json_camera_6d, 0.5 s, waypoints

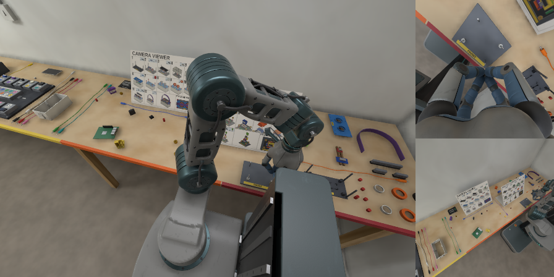R 259 125 676, 1 64 77, 96 20 -18, 7, tips 0 -13 156, 13 0 156, 0 13 156, -13 0 156. Base. Head -74 50. Camera 720, 0 -64 -77
{"arm": {"position": [0.259, 0.125, 0.676], "rotation": [0.268, -0.741, 0.615, 0.963, 0.202, -0.177], "gripper": 0.007, "thumb": [0.000, -0.013, 0.156], "index": [0.013, 0.000, 0.156], "middle": [0.000, 0.013, 0.156], "ring": [-0.013, 0.000, 0.156]}, "base": [0.000, 0.000, 0.000], "head": [-1.299, 0.878]}

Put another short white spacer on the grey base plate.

{"arm": {"position": [0.263, 0.151, 0.703], "rotation": [0.268, -0.740, 0.617, 0.963, 0.207, -0.170], "gripper": 0.000, "thumb": [0.000, -0.010, 0.154], "index": [0.006, -0.002, 0.152], "middle": [0.000, 0.008, 0.153], "ring": [-0.006, -0.002, 0.153]}, "base": [0.000, 0.000, 0.000], "head": [-1.298, 0.878]}
